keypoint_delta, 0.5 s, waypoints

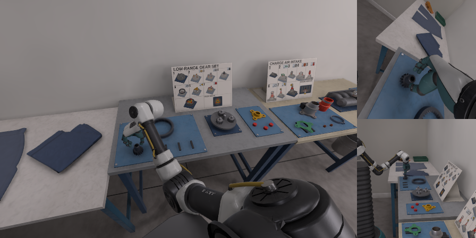R -205 567 422, 0 100 0, -100 0 -7, 37, tips 15 21 124, 23 73 125, 6 73 125, -10 40 66, -21 39 59. Base. Head -33 43. Camera 640, 0 69 72, 100 -1 0

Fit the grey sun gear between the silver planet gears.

R501526501505499500496499500t500500500i500500500m500500500r500500500l500500500 B500500500
